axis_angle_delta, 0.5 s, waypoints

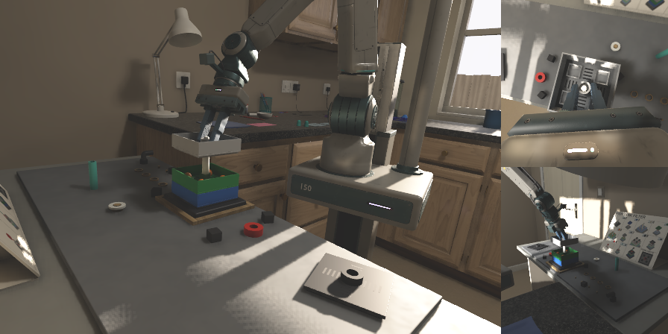R 437 -202 168, 49 3 -87, 5 -100 0, 23. Camera 965 258 295, -81 -53 -26, -56 83 7

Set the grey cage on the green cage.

position: -0.1 0.0 -5.1; rotation: -0.67 -0.37 -0.64 0.1; gripper: 1.5
